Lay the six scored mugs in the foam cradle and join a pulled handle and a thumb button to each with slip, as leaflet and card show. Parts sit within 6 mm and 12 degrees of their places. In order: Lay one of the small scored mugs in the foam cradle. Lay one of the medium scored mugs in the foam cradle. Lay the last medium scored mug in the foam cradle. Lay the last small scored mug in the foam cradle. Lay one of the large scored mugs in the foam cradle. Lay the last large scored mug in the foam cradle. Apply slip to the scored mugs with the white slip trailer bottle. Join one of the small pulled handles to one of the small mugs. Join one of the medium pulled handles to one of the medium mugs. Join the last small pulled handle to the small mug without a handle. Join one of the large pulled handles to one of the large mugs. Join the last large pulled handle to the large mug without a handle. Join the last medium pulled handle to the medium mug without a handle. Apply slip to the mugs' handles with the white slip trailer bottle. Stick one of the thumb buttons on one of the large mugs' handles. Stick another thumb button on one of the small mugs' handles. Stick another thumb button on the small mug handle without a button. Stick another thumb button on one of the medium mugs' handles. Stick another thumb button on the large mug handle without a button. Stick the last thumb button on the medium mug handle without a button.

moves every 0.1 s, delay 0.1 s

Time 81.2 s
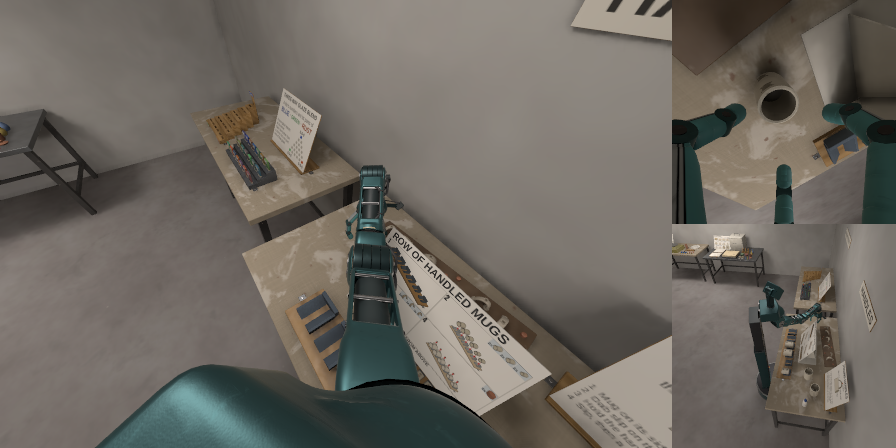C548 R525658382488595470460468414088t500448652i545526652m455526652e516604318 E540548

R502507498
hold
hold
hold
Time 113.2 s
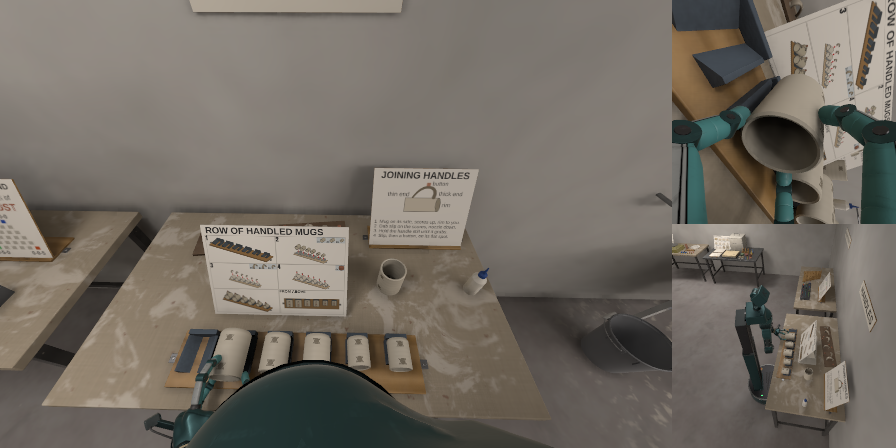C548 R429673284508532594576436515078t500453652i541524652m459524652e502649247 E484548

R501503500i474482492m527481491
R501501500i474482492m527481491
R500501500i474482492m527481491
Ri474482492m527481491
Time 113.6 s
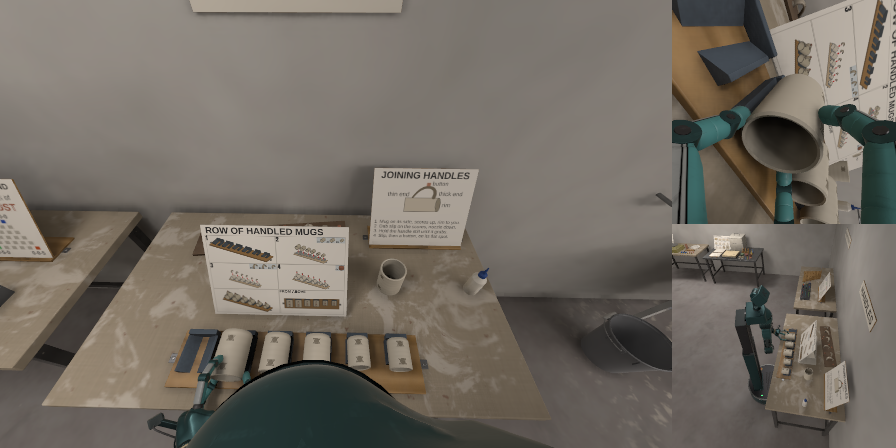C548 R429675284508533594576436516078t500453652i541524652m459524652e502649247 E484548

Ri474482492m527481491
R500499500i474482492m527481491
Ri474482492m527481491
Rt500517497i480486495m521485495
R500500500t500506499i493495499m507495499
Rt500499500i501500500m499500500
Rt500499500
Rt500498500i501501500m499501500
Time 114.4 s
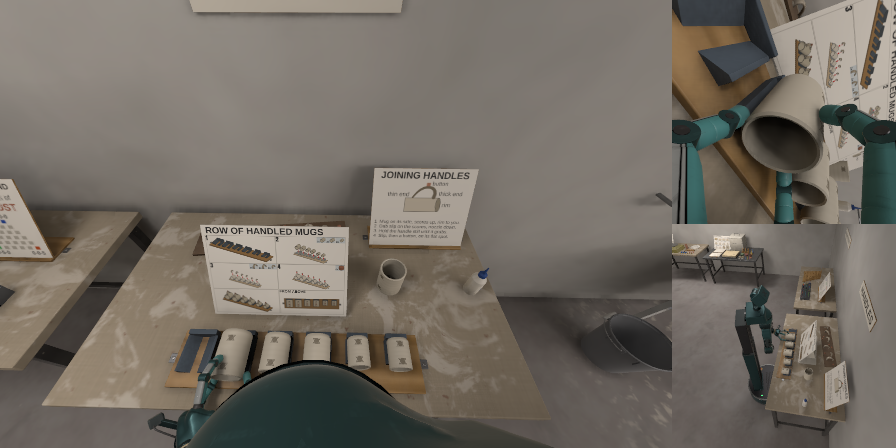C548 R429675284508533594576436516082t500451652i543525652m457525652e502649247 E484548

Rt500498500i502501500m499501500
Rt500495500i505503500m496502500
Rt500492500i507504500m493504500
Ri505503500
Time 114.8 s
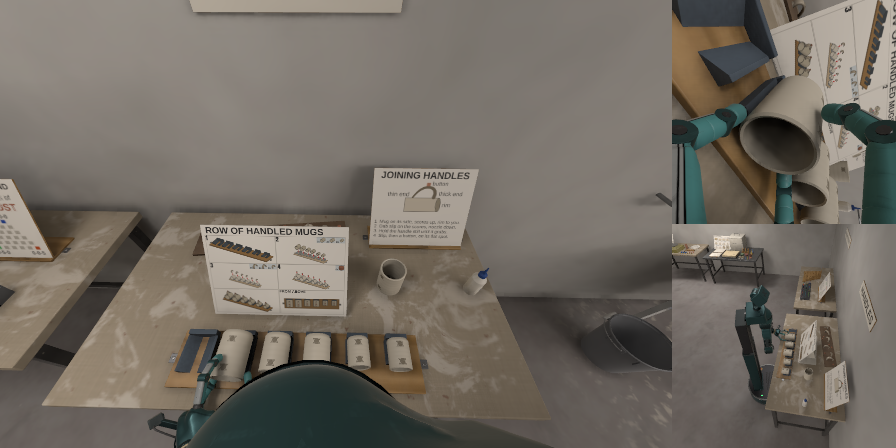C548 R429675284508532594576436515089t500447652i546526652m454526652e502649247 E484548

Rt500497500m497502500
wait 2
R500500499
R500500496
R500499492
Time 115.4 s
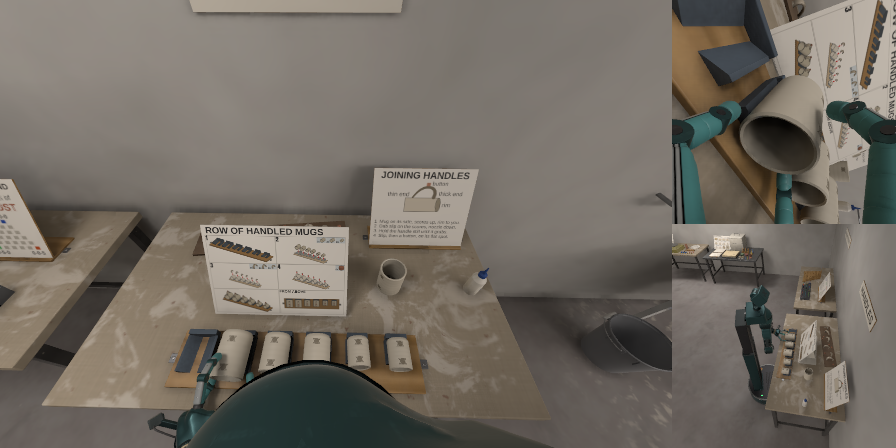C548 R429675284508532594576436515098t500442652i549528652m450529652e502649247 E484548

R500497486
R499495482
R499491481
R500489482
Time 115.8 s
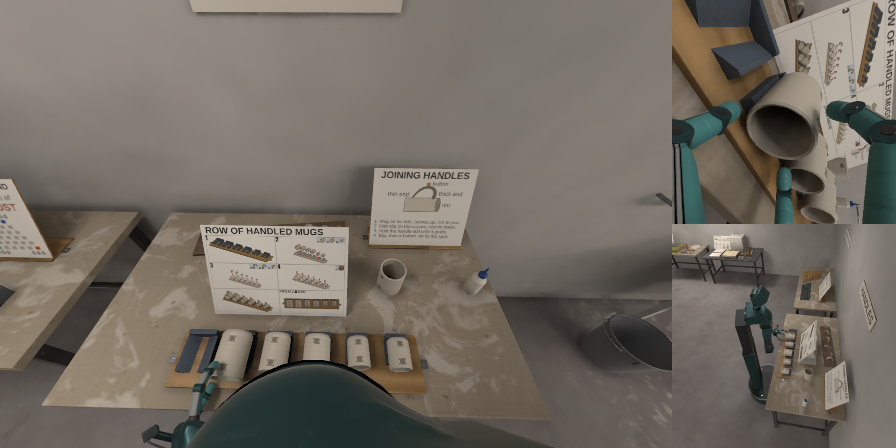C548 R429674278508532594576436516098t500442652i549528652m450529652e500649247 E484548

R500491487
R500493492
R500496496
hold
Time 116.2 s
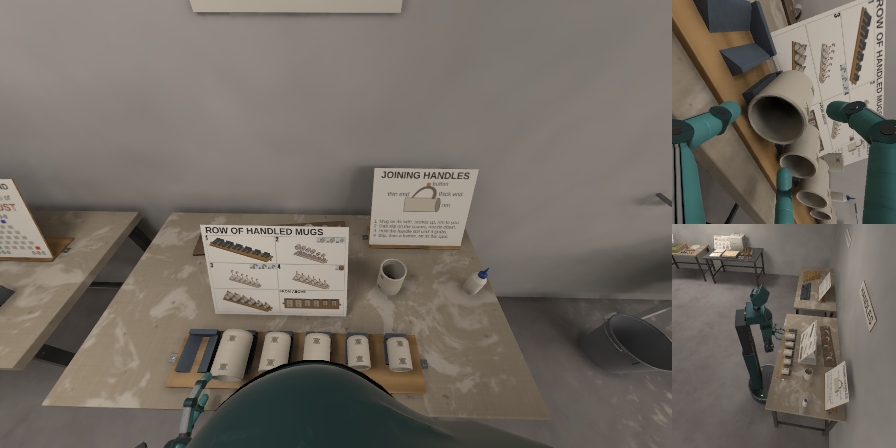C548 R429670272508532594576436516098t500442652i549528652m450529652e498650247 E484548

hold
R499489501501500499500t500498500i502501500m499501500
R497476503502499497500t500494500i506503500m495503500
R496467511503498493500
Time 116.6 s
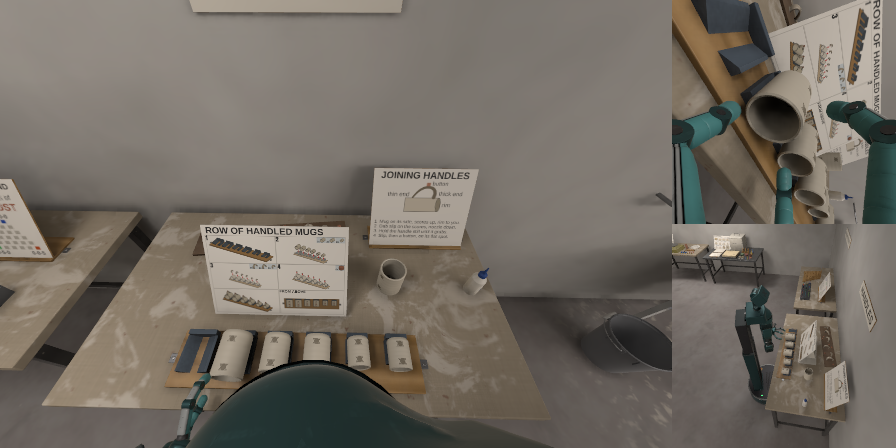C548 R429668272508532595575436515099t500442652i550529652m450529652e497650246 E484548

R496462520504497489500
R499460529505496486500
R502460537506496483500
R507464542506496482500
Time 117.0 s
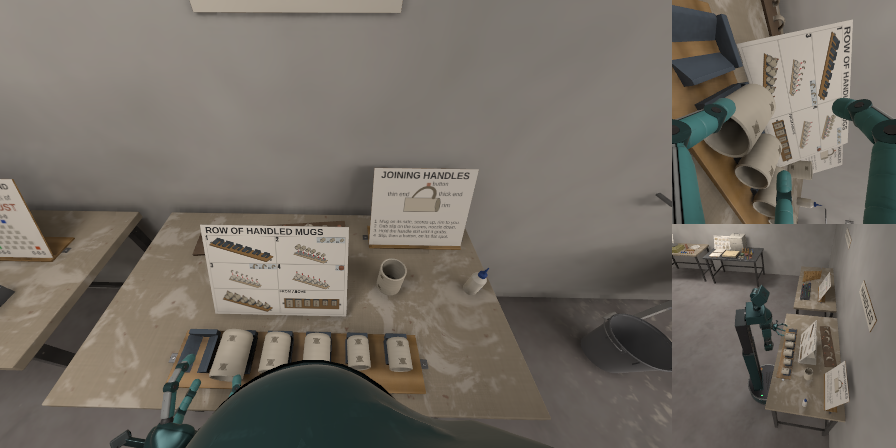C548 R428652281508526596564424515110t500437652i555532652m445532652e493650245 E484548

R513468545505496481500
R520473547505497480500
R527478547505499479500
R536484546504500478500
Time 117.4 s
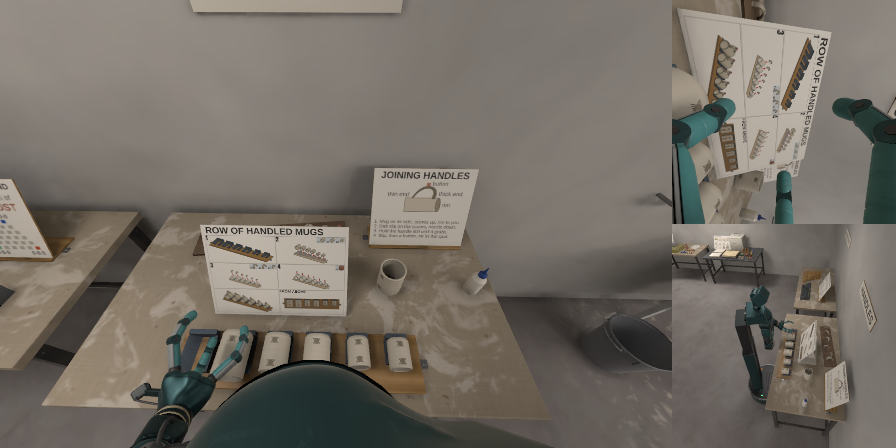C548 R433637300508516598539409512110t500437652i555532652m445532652e490649246 E484548

R542489544502501477500
R546493540500503477500
R550495536499505478500
R554498531497505478500
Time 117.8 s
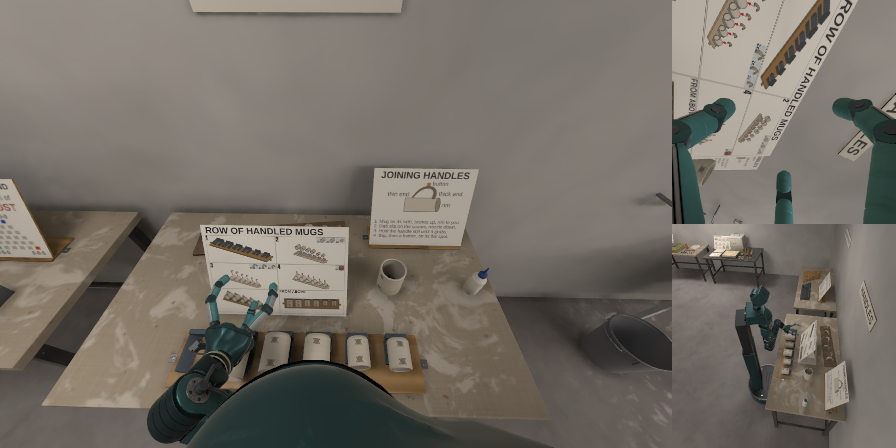C548 R451631319514510599506401509110t500437652i555532652m445532652e492650247 E484548

R556499527495505477500
R557499523493506477500
R559498520492507478500
R560497517490507479500
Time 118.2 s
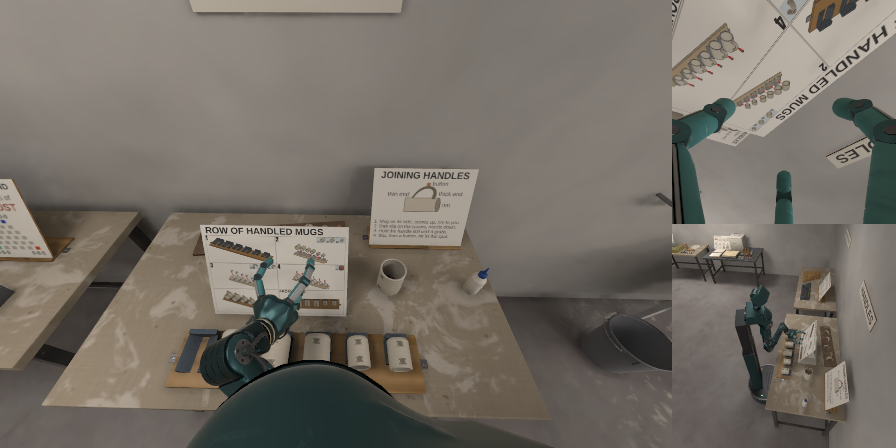C548 R476630332524511597474405517110t500437652i555532652m445532652e495650246 E484548

R560496515488507479500
R558495513486506480500
R556494512484506481500
R553495511481505482500
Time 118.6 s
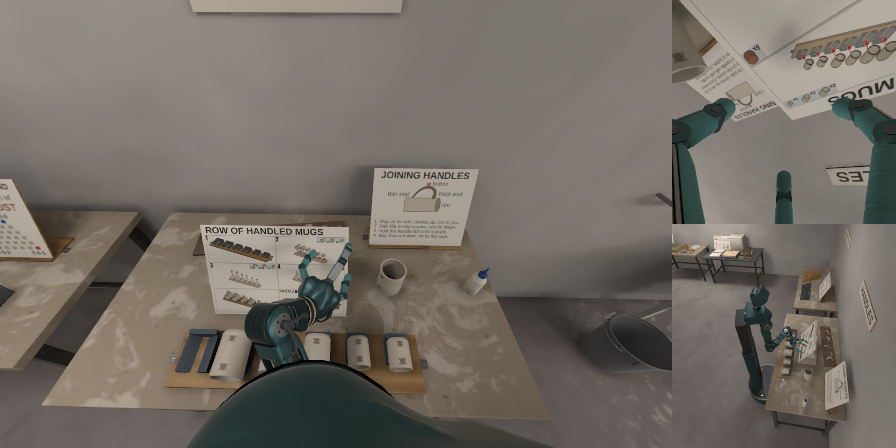C548 R502629338536518591449422536110t500437652i555532652m445532652e494650249 E484548

R551498511479504484500
R546503512476502486500
R541506513474500488500
R535510513473498491500
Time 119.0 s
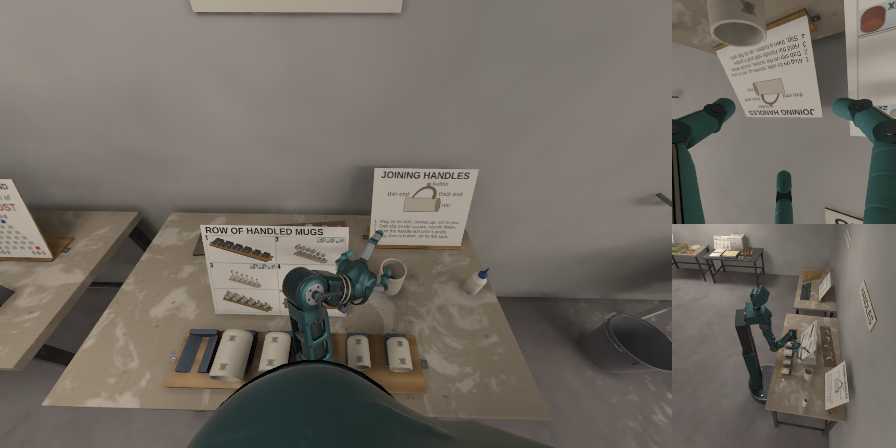C548 R524629343546536581435451559110t500437652i555532652m445532652e493648262 E484548

R529513514472496494500
R522515514472494497500
R518517513472492498500
R515518512472491500500
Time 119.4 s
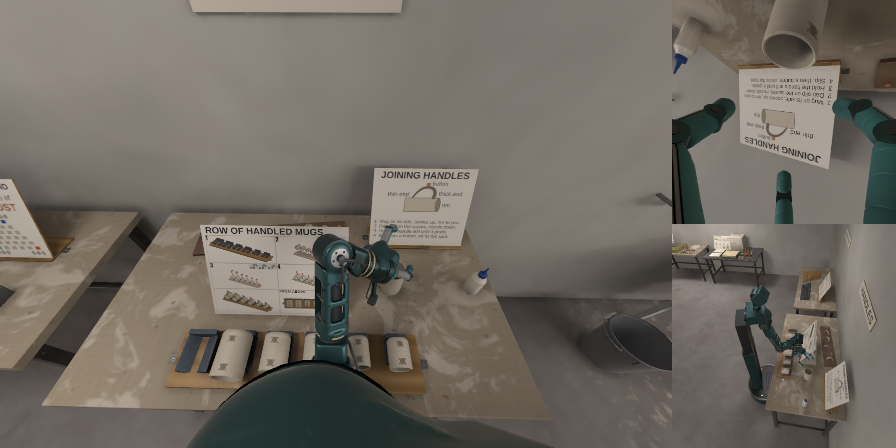C548 R537635348546562563428485567110t500437652i555532652m445532652e496643278 E484548

R512518510474492502500
R509517508476492502500
R507516506479492503500
R505515504483493503500
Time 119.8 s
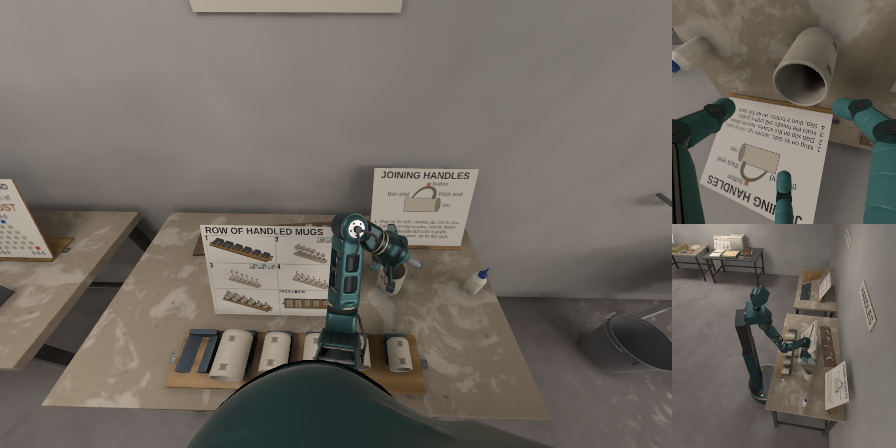C548 R543644352538584539419509558110t500437652i555532652m445532652e501638289 E484548

R503515503486494503500
R501515502490496502500
R501514501494498502500
R500509500497499501500
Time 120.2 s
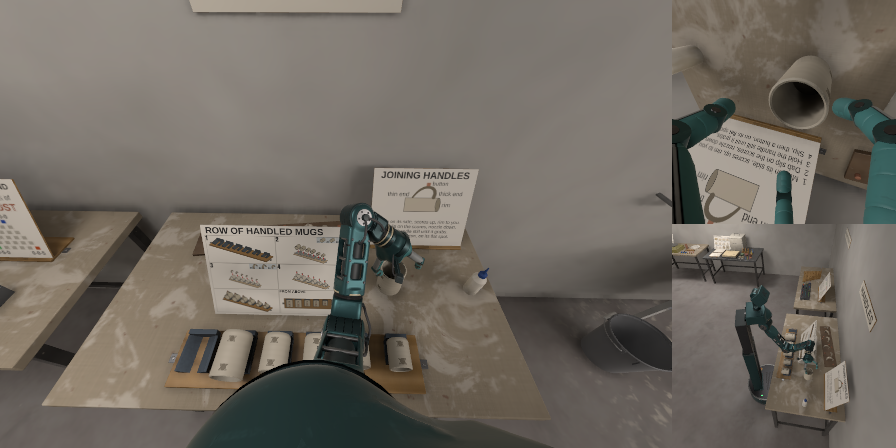C548 R544651353531593522414517548110t500437652i555532652m445532652e503635293 E484548

hold
hold
R500500500
R500501500t500506500i497499500m503498500
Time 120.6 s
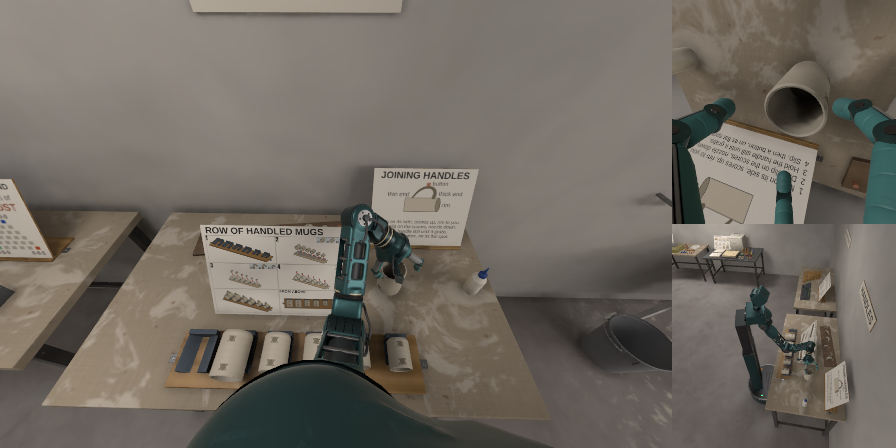C548 R544653353530593520413518546110t500437652i555532652m445532652e503635293 E484548

R499506498500499500500i496497500m505497500
R499511497500497500500
R499512498500497500500t500503500i496498500m504498500
R499513499500497500500t500509500i488493500m512493500
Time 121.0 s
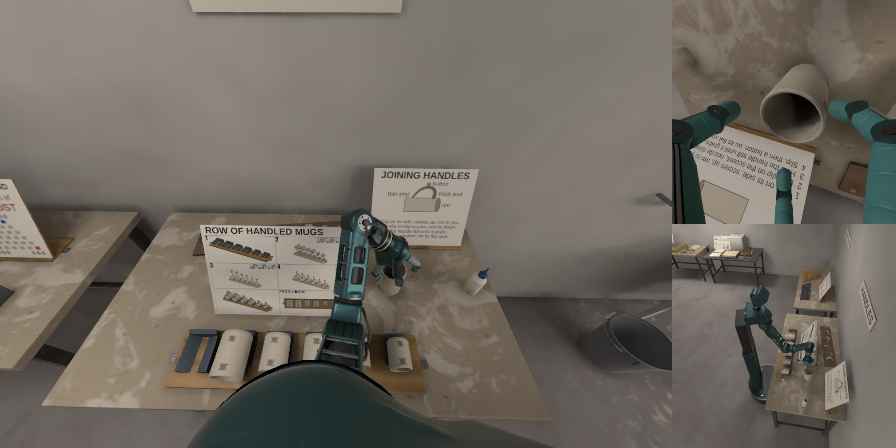C548 R544656352529593520412518544100t500442652i551530652m449529652e503636291 E484548

R500516500t500500501i499499500m501500500
R500518500t500503500i493496500m507496500
R500516500t500495500i505503500m495503500
R500512500
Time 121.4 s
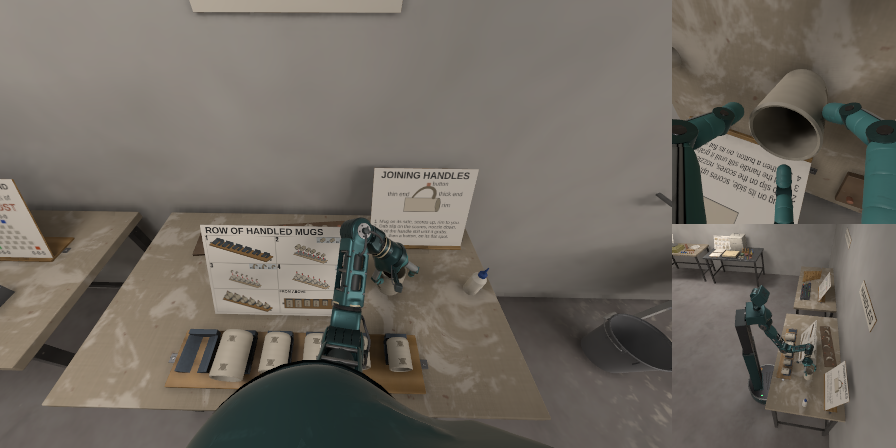C548 R544663352529593521411518542088t500446653i545526653m455526652e502638288 E484548

R500508500
R500504500
hold
hold
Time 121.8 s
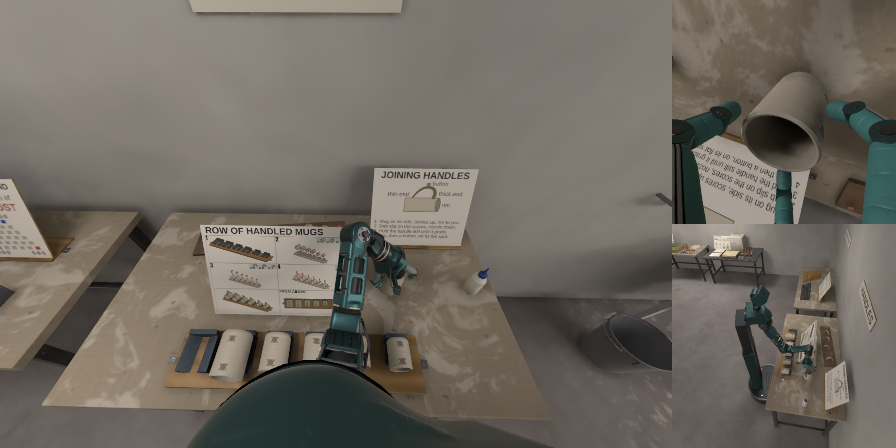C548 R544666352529593521411518542097t500443652i549529653m451528652e502639287 E484548

hold
Rt500506500i496498500m504497500
hold
Ri496498500
Rt500505500i496498500m504497500
Rt500505500i496498500m504497500
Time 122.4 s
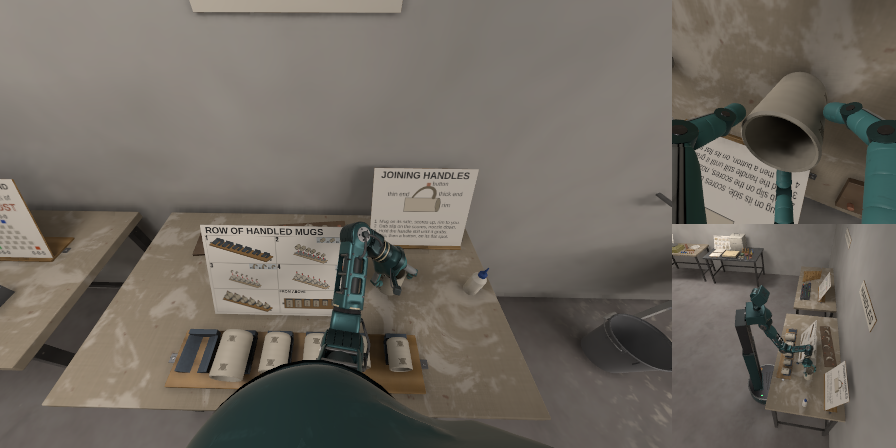C548 R544666352529593521411518542089t500448652i546527653m454526652e502639287 E484548

Rt500505500i496498500m504497500
Rt500499500i499500500m504498500
Rt500504499i494497499m505497499
Rt500514498i483490497m516491497
Rt500523495i473484493m526485493
Rt500524494i471483491m529483491
Ri471483492
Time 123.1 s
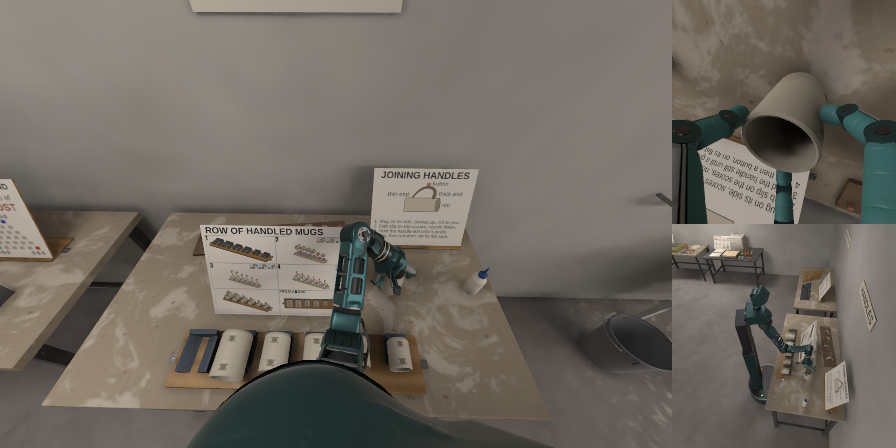C548 R544666352529593521411518542080t500452652i542524652m459524652e502639287 E484548

Rt500523495
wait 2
R500489500
R499477500502501499500
R494470501509504497500
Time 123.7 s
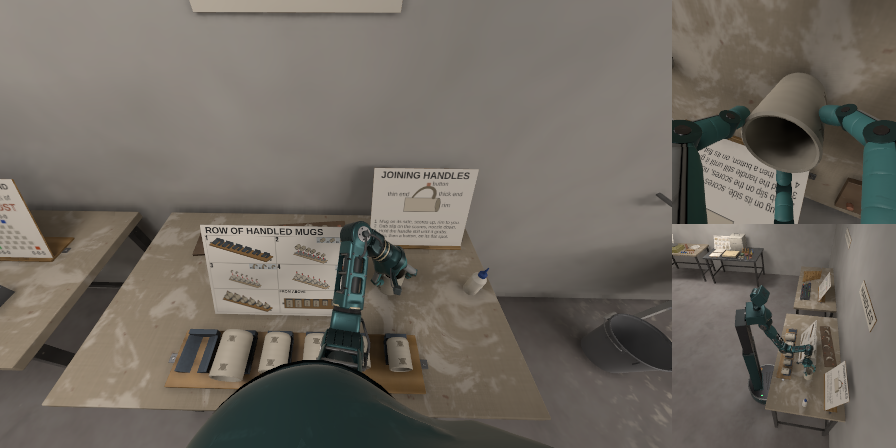C548 R544665352529594521411518542079t500453652i542524652m459524652e502639287 E484548

R488467499516507496500
R484472496521509495500
R483478494524510495500
R484481492526510495500
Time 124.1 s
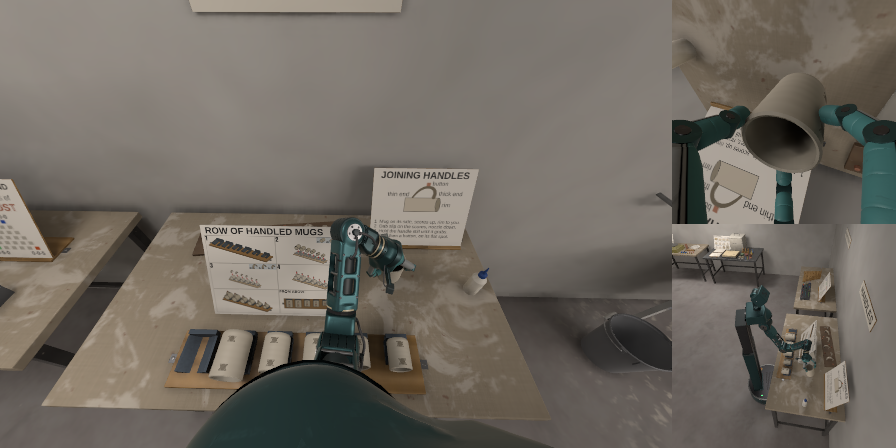C548 R540652352536585537416512554079t500453652i542524652m459524652e499640285 E484548

R485481491527510496500
R485480488527509497500
R485479486527509498500
R485477484527508500500
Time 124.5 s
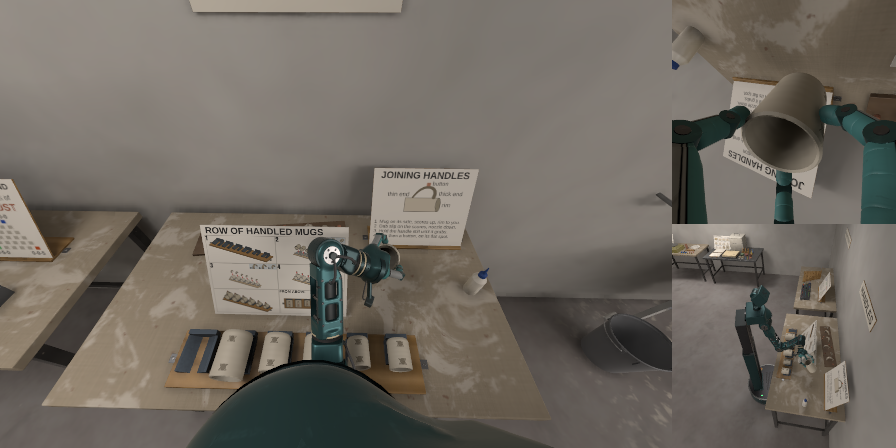C548 R533643348549562561426492567079t500453652i542524652m459524652e494645273 E484548

R484476482528507501500
R484476481528506502500
R483476481528505503500
R481477482528504505500
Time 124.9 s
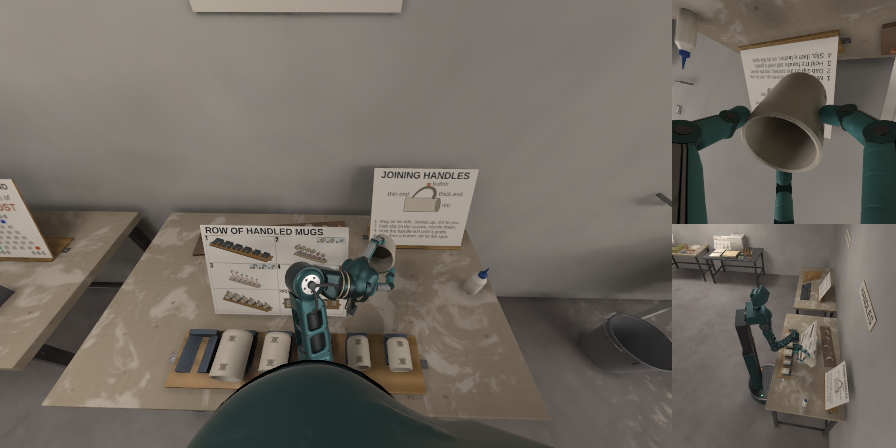C548 R526632341556534576434464565079t500453652i542524652m459524652e492648260 E484548

R478478482528503506500
R473481484528501508500
R468484487527498511500
R463489490525495514500
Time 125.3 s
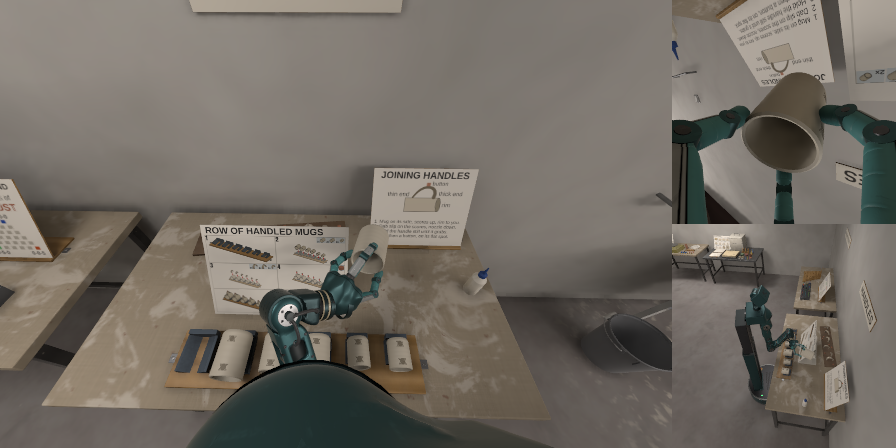C548 R516621334558506581441433546079t500453652i542524652m459524652e493649250 E484548

R457495493523493516500
R450501495520492518500
R445506496517491520500
R442511495513490522500
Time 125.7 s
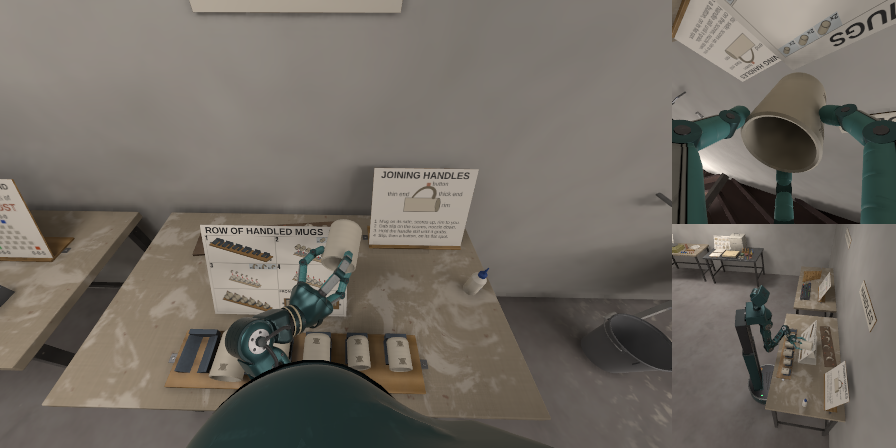C548 R497618330552490585458410514079t500453652i542524652m459524652e495650246 E484548

R441514493510490522500
R442517490506491521500
R443518487504491521500
R444519484502491520500
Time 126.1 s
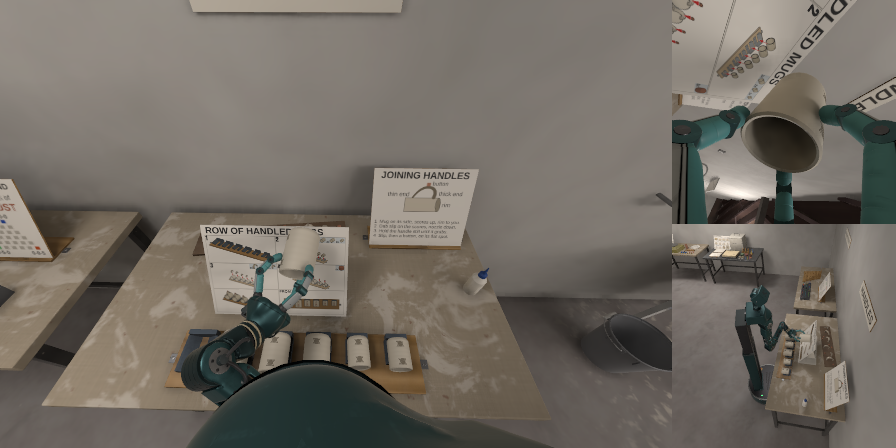C548 R472624327543492590489401496079t500453652i542524652m459524652e492649248 E484548

R444520481500492520500
R447521478499493519500
R448522475498494518500
R450522472497494518500
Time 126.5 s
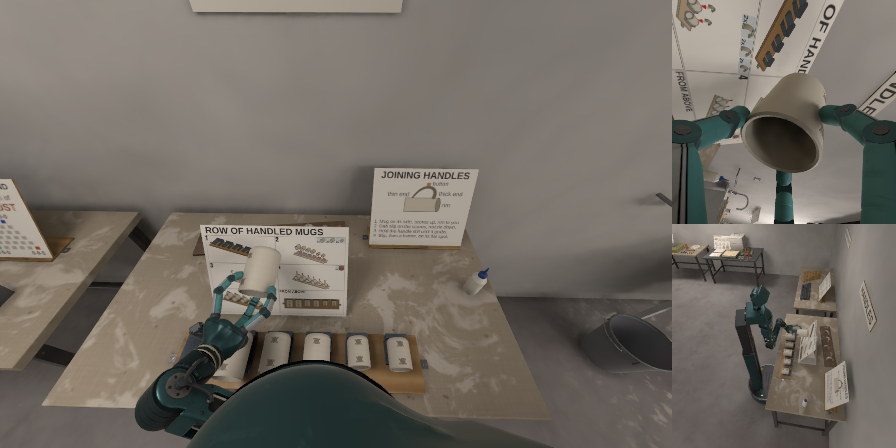C548 R448633319535502594520402495079t500453652i542524652m459524652e486649248 E484548

R452522470497494518500
R453523468497495519500
R455524466496496519500i473483492m528483491
R458525466495496518500i473483492m528482491
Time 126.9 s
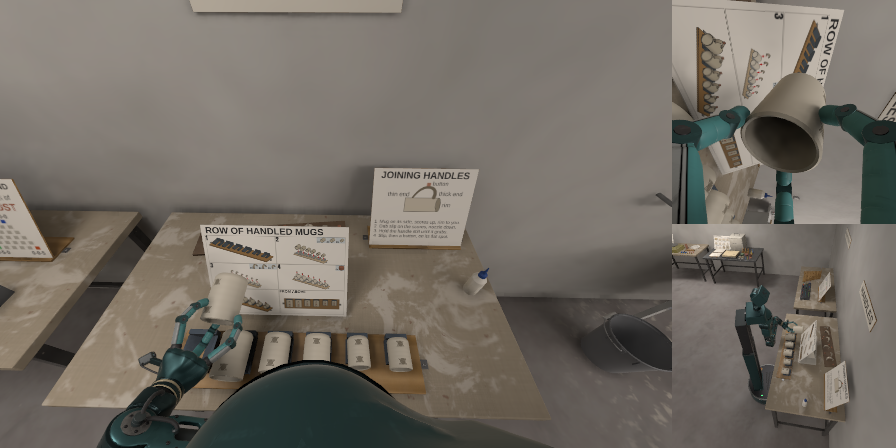C548 R427644305525515596547412501079t500453652i542524652m459524652e479648247 E484548

R461526466495496517500i473483491m528482491
R466526469495497516500i473483492m528482491
R472526473495498514500i473483492m528482491
R478525479496498511500i473483492m528482491
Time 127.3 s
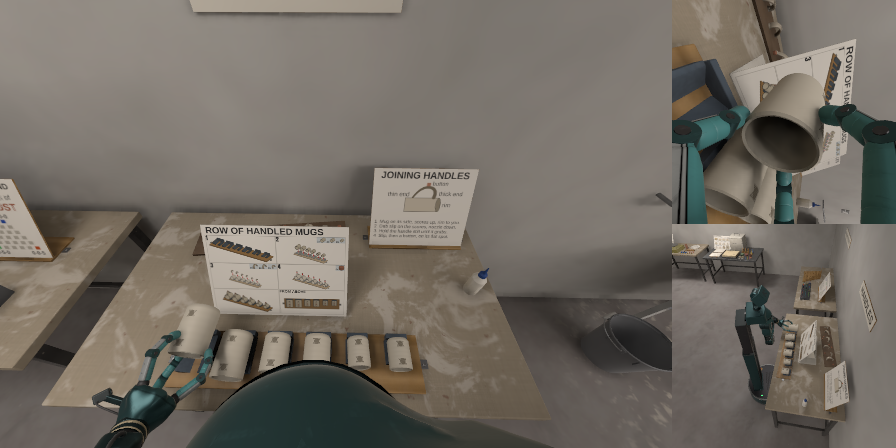C548 R410655291516528595568428510078t500453652i542524652m459524652e475647244 E484548

R483523484496498508500i473483492m528482491
R490520491497498505500i473483492m528482491
R495517496499498503500i473483492m528482491
R499510499i473483492m528482491
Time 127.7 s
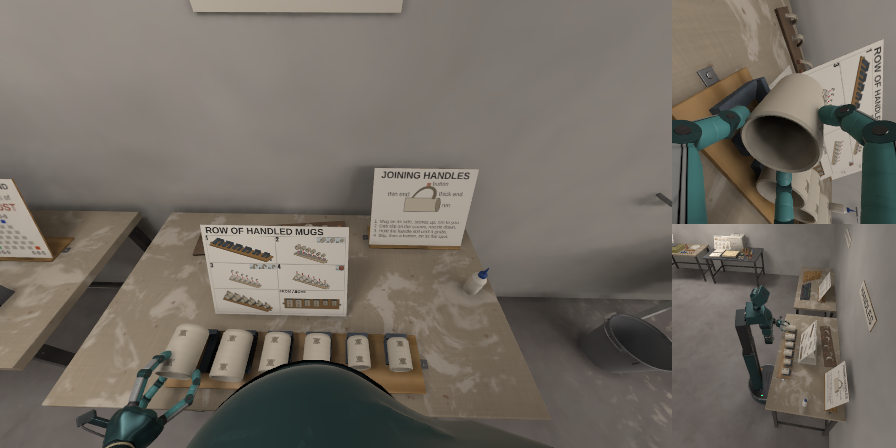C548 R402666284510535593577438515078t500453652i541524652m459524652e474647242 E484548

Ri473484492m528482491
R500499500500500500500i474484492m528482491
Ri474484492m527482491
Ri473484492m527482491
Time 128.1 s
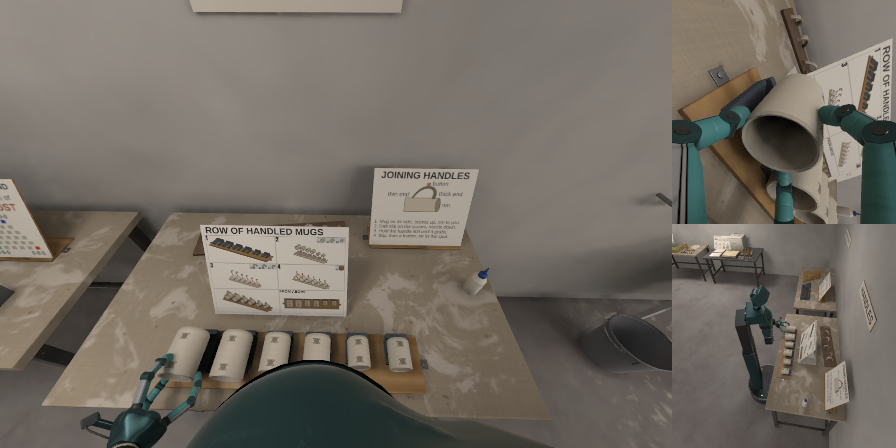C548 R401669283509536593577439516078t500453652i541524652m459524652e474647242 E484548

Ri473484492m527482491
R501503501502499499500i474484492m527481491
R502511503503498498500i474484492m527481491
R502514504503499498500i474484492m527481491
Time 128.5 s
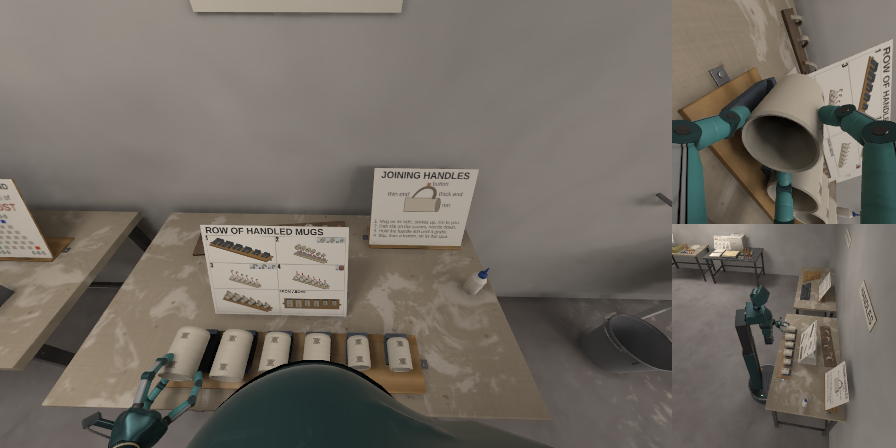C548 R401670284508534594577438516078t500453652i541524652m459524652e475647242 E484548

R501511503i474484492m527481491
R500507501501499499500i474484492m527481491
R500504500i474484492m527481491
R500502500i474483492m527481491
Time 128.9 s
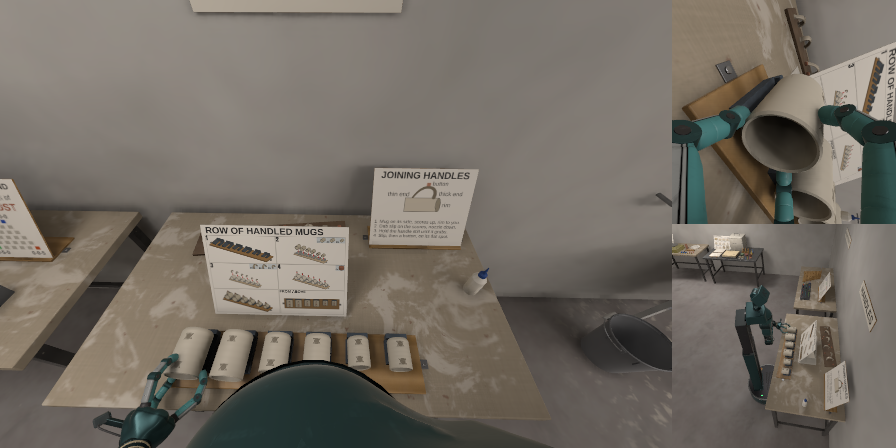C548 R402675285508532594575436516078t500453652i541524652m459524652e476647243 E484548

R500501501i474484492m527481491
Ri474483492m527481491
Ri473483492m527481491
Ri474483492m527481491
Ri474483492m527481491
Ri474483492m527481491
Rt500512498i486491497m514490497
Rt500500501i500500501m500500501
Rt500499500i501500500m499500500
